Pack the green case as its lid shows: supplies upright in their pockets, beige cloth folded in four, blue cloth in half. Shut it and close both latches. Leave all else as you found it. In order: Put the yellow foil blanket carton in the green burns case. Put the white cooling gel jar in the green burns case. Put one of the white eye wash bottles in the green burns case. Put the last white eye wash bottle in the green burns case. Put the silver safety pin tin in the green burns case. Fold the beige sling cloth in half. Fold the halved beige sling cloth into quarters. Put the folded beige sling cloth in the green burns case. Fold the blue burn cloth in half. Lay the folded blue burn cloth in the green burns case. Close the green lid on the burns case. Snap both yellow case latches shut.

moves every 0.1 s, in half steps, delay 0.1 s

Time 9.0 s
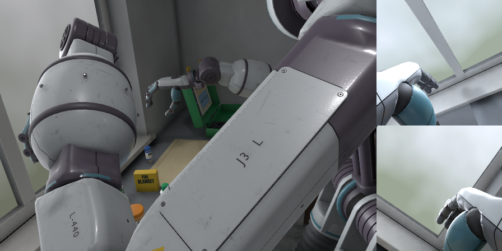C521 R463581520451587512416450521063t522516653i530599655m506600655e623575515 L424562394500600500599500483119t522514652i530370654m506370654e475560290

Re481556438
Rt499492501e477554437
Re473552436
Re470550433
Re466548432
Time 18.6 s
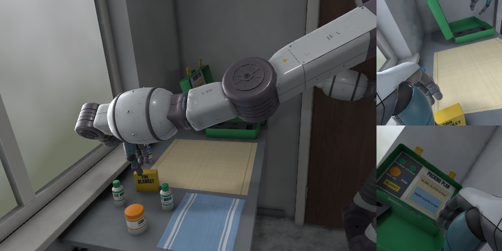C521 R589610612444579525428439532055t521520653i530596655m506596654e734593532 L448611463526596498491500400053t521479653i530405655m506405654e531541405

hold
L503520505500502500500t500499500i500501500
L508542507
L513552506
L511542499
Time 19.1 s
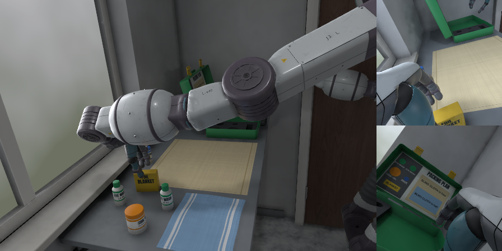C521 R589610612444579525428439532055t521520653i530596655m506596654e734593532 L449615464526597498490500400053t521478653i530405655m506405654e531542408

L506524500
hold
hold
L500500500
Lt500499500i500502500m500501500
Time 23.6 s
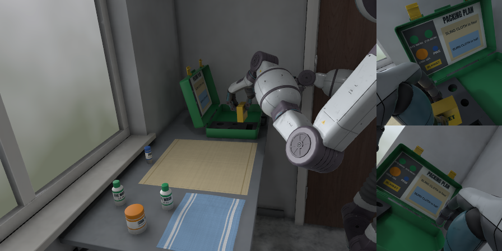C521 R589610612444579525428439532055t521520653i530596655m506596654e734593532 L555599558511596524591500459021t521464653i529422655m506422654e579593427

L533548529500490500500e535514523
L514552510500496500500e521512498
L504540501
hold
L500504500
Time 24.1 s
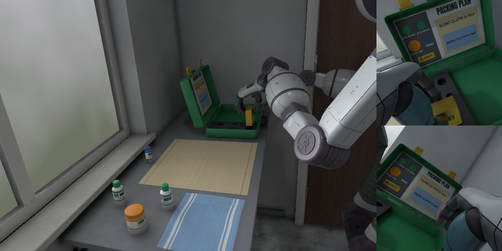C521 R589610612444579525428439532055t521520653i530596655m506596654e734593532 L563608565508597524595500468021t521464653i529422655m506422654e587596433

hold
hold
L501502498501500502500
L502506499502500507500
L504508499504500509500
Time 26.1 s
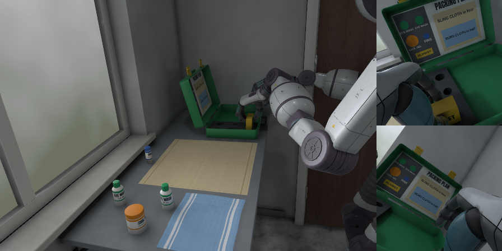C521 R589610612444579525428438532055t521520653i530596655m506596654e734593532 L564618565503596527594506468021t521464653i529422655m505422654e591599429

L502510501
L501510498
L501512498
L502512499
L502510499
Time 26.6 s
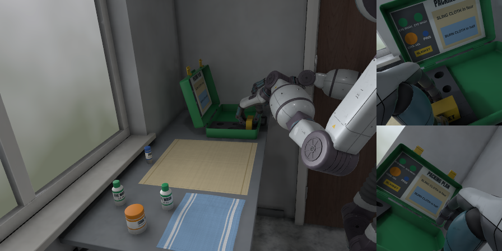C521 R589610612444579525428439532055t521520653i530596655m506596654e734593532 L564620565503596527594506468021t521463653i529422655m505422654e591599428

hold
L500500500
hold
hold
hold
hold
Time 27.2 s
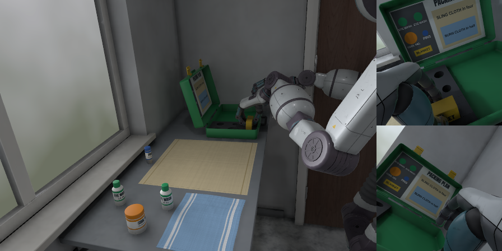C521 R589610612444579525428439532055t521520653i530596655m506596654e734593532 L564621565503596527594506468021t521463653i529422655m505422654e591599428

hold
L502500499t501483495i500513496m501506497
Lt501500500i500501500m500501500
Lt500501500i500499500m500499500
hold
Lt500500499i500500499
Lt500501500m500500499
Lt500505500i500496500m500496500
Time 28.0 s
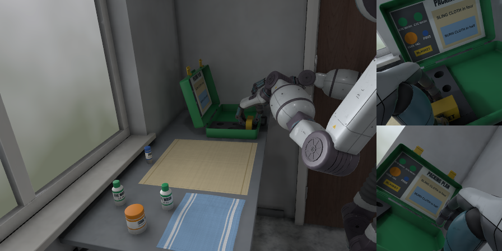C521 R589610612444579525428438532055t521520653i530596655m506596654e734593532 L564620565503596527594506468026t521466652i529419655m505419655e591599428

Lt500506501i500494500m500494500
Lt500504501i500493500m500494500
Lt500501500i500498500m500498500
hold
hold
hold
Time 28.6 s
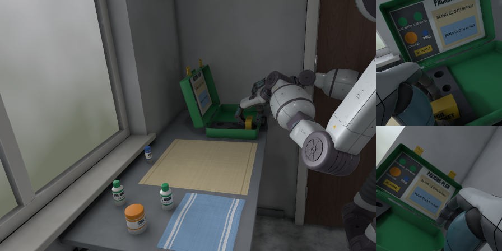C521 R589610612444579525428438532055t521520653i530596655m506596654e734593532 L564621565503596527594506468036t521470653i529413655m505413654e591599428

L500498500
L500486500
L500464500
L489448488498502499500
L472442467498504501500e466486482
L453456440498506501500e457486454
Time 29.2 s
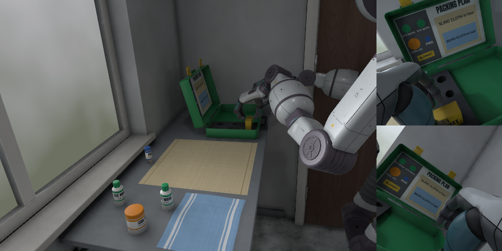C521 R589610612444579525428438532055t521520653i530596655m506596654e734593532 L562612563503596527594506467036t521470653i529414655m505414654e589598429

L440478422496508501500e458486429
L434496412496508501500e460486415
L431498409496508501500e462482410
L433502409496508501500e464480408
L432498411496508501500
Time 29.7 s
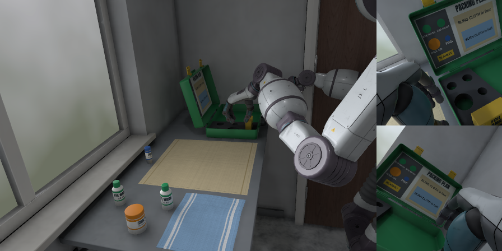C521 R589610612444579525428438532055t521520653i530596655m506596654e735593532 L546608541503597523591506460036t521470653i529414655m505414654e578594410

L432498411496508501500
L432498411496510501500
L431500409496510501500e472462411
L431500409496508501500e472458411
L432500411496508501500e477456414
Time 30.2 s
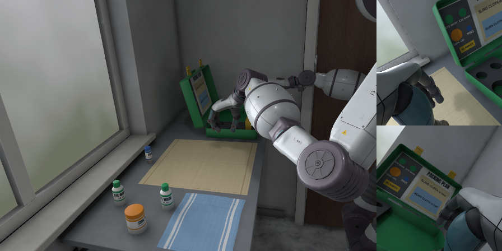C521 R589610612444579525428438532055t521520653i530596655m506596654e735593532 L527607517503598518588506452036t521470653i529414655m505414654e571587386

L432500411496508501500
L432498411495508503500
L433500409496508501500
L433498409496508501500
L433498409496508501500e490446428
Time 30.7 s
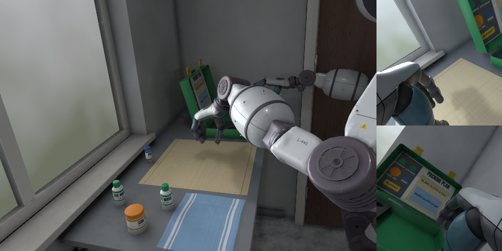C521 R589610612444579525428438532055t521520653i530596655m506596654e735593532 L509607493503599514584505445036t521470653i529414655m505414654e566575364

L433500409496508501500
L433500409496508501500
L432500411496510501500
L432498411495510503500
L433498409495508503500
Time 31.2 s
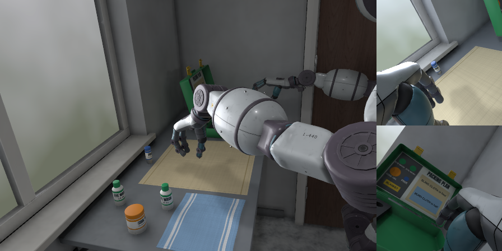C521 R589610612444579525428438532055t521520653i530596655m506596654e735593532 L491607469503600509578503438036t521470653i529414655m505414654e564561347

L433498409498508501500
L433498409498508501500
L433500409496508501500
L433500409495508503500e493462475
L432498411495508503500e494464479
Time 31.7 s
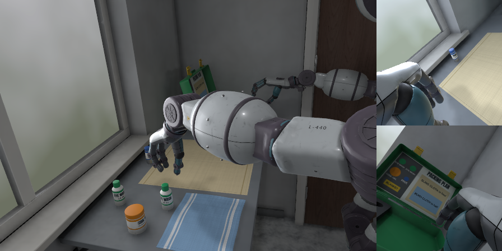C521 R589610612444579525428438532055t521520653i530596655m506596654e734593532 L472607445502600505573502432036t521470653i529414655m505414654e564550337

L434498412496508501500e494472486
L434498412496508501500e492478491
L436504412495508503500e490484497
L437506415495508503500
L451514433
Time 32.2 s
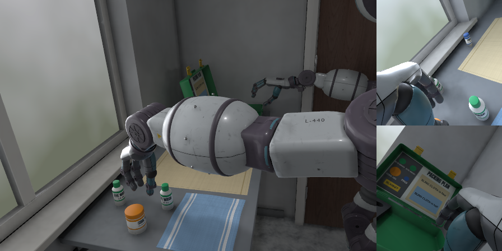C521 R589610612444579525428439532055t521520653i530596655m506596654e734593532 L456607424501600502568501427036t521470653i529414655m505414654e562543334

L475536465498502501500
L494536492
L500518500
hold
hold
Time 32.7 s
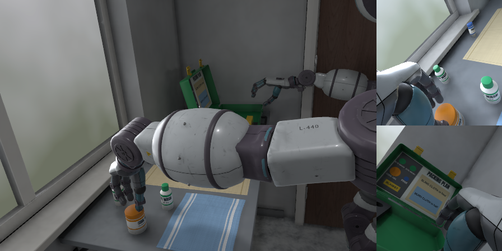C521 R589610612444579525428438532055t521520653i530596655m506596654e734593532 L449612415499600500566500425036t521470653i529414655m505414654e561544336

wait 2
Lt500502500i501498500m500498500
Lt500506500i501495500m500495500
Lt500509500i500492500m500492500
Lt500511500i500490500m500490500
Lt500511500i500489500m500489500
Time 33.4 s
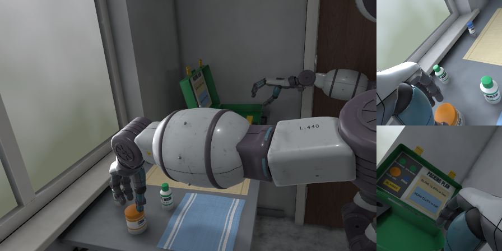C521 R589610612444579525428438532055t521520653i530596655m506596654e734593532 L449613415499600500566500425046t521475653i530409655m505409654e561544336

hold
hold
hold
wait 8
L500502500
L500522500
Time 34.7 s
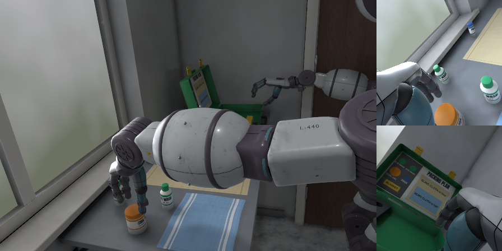C521 R589610612444579525428438532055t521520653i530596655m506596654e734593532 L449613415499600500566500425067t521486653i530398655m505398654e561544336

L500544500
L500552500
L499542502
L500526500
hold
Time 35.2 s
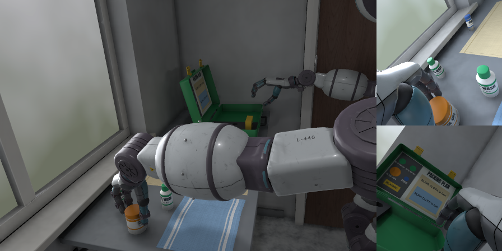C521 R589610612444579525428439532055t521520653i530596655m506596654e734593532 L449623415500600500566500425067t521486653i530398655m505398654e561548338

L500500500
hold
hold
hold
Lt500495500i500503500m501504500
Lt500491500i500507500m501507500
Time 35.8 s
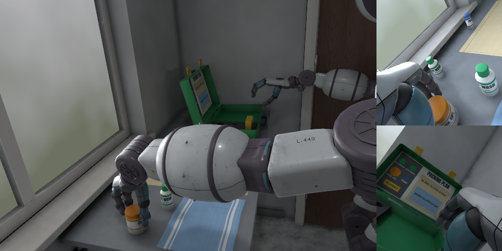C521 R589610612444579525428438532055t521520653i530596655m506596654e734593532 L449623415499600500566500425067t521486653i530398655m505398654e561549339

Lt500489500i500510500m500510500
Lt500489500i500511500m500511500
Lt500490500i500507500m500511500
Lt500497499i500504499m500501499
Lt502483497i499512497m500504498
Lt503469492i499520495m500508496
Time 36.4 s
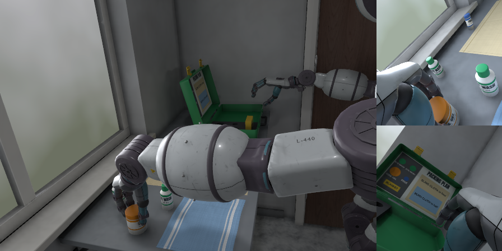C521 R589610612444579525428438532055t521520653i530596655m506596654e734593532 L449623415499600500566500425048t521477654i530408655m506409655e561549339

L500486500t503465491i499523495m500511497
L500462500t503464490i500525494m501513497
L499432502
L504410507e494460479
L514404523e494460479
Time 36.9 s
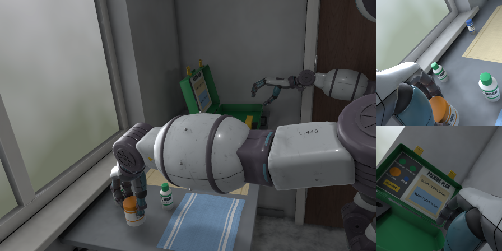C521 R589610612444579525428438532055t521520653i530596655m506596654e734593532 L449616415499600500566500425045t521475653i531409655m506410654e561546337

L527410543e494470486
L540438568e495488496
L549460583e492498506
L556484594
L557496596
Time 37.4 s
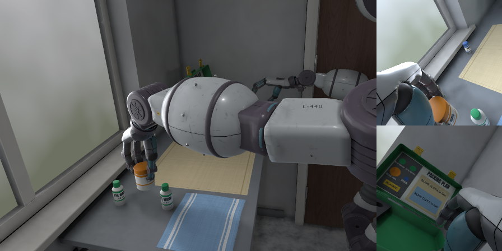C521 R589610612444579525428438532055t521520653i530596655m506596654e734593532 L458597428499600499566500425045t520475653i531410655m506410654e560540334

L558498594t505464489
L560500595501502498500
L560500595
L559500597
L557498596e484526541
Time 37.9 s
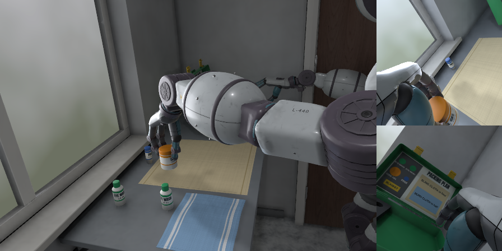C521 R589610612444579525428439532055t521520653i530596655m506596654e734593532 L475596456500600500566500425045t521475653i531409655m506409655e557546341

L559500597e485526545
L558498594e485530552
L560498595e486532556
L560500595t506464489e486534561
L559498597e487532567
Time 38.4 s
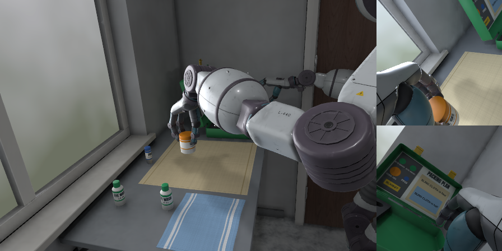C521 R589610612444579525428439532055t521520653i530596655m506596654e734593532 L490596478500600499566500425045t521475653i531409655m506409655e553554355

L557498596e487532571
L558500594e489532574
L560500595e490530576
L560498595e491528581
L560498595e492526583
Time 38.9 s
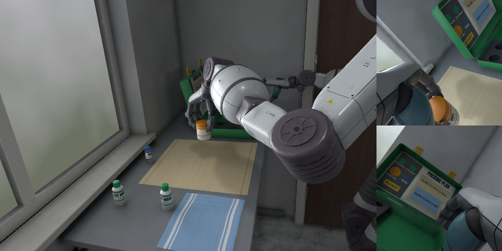C521 R589610612444579525428439532055t521520653i530596655m506596654e734593532 L507596506500600500566500425045t522475653i531409655m506410655e550563374

L560502595e496526584
L557498596e499522587
L560498595e501518590
L560498595e503516590
L560500595e506516592
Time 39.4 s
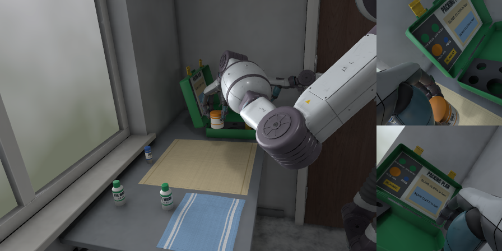C521 R589610612444579525428439532055t521520653i530596655m506596654e734593532 L524596532500600499566500425045t522475653i531409655m506410655e550569398

L560498595e510512593
L560498595e515510592
L557506590e518508589
L552518584e523510580
L542536564e525514557
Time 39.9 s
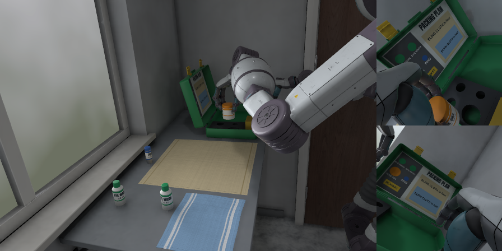C521 R589610612444579525428439532055t521520653i530596655m506596654e734593532 L539597556500600499566499425045t522475653i531409655m506410655e553572423

L526554539e526520526
L513564514e522522502
L503558503e517520492
L499540498
hold
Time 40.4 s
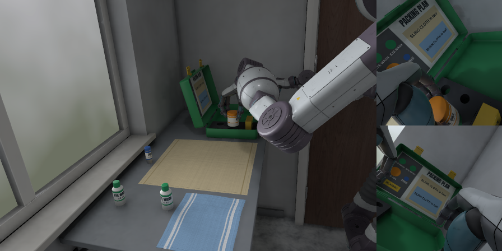C521 R589610612444579525428439532055t521520653i530596655m506596654e734593532 L544611564500600499566499425045t522475653i531409655m506410655e559577431

hold
hold
hold
L498502499
L496506501
L494508500
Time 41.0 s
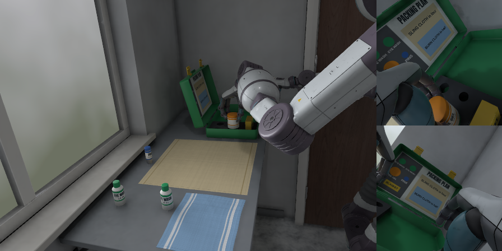C521 R589610612444579525428438532055t521520653i530596655m506596654e734593532 L544612564500600500566500425045t522475653i531409655m506410655e560578430

L496508499
L498510499
L500512500
L500510500
L500510500
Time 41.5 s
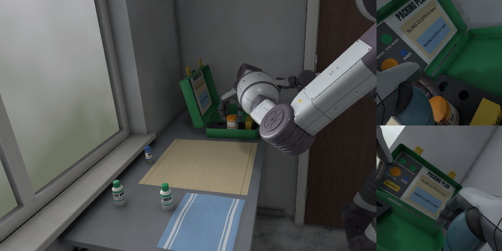C521 R589610612444579525428439532055t521520653i530596655m506596654e734593532 L543615564500600500566500425045t522475653i531409655m506410655e560578429

L500510500
L502510501
L502510501
L500512500
L500512500
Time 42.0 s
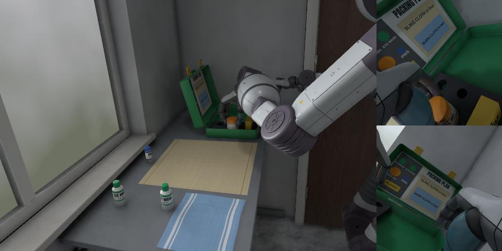C521 R589610612444579525428438532055t521520653i530596655m506596654e734593532 L543618564500600500566500425045t522475653i531409655m506410655e561579429

L500510500
L500510500
L500510500
L500510500
L500510500
